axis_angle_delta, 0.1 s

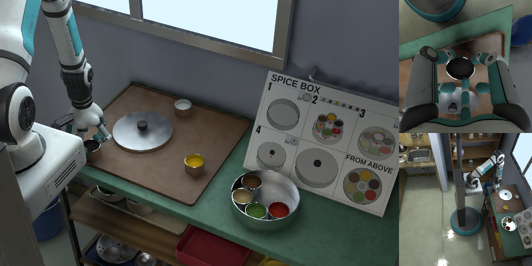R 453 123 48, 0 0 -100, 96 28 0, 51, tips 0 -44 147, 30 -10 148, 16 22 108, -17 23 147, -26 -8 108. Base. Camera -487 -674 1101, 69 31 -65, 41 -91 0

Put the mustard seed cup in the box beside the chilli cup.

position: 0.0 0.0 0.0; gripper: 3.5; thumb: 0.0 0.6 -0.1; index: -0.7 0.2 -0.3; middle: 0.0 0.0 0.0; ring: 0.6 -0.8 -0.4; little: 0.0 0.0 0.0
base: 0.0 0.0 0.0
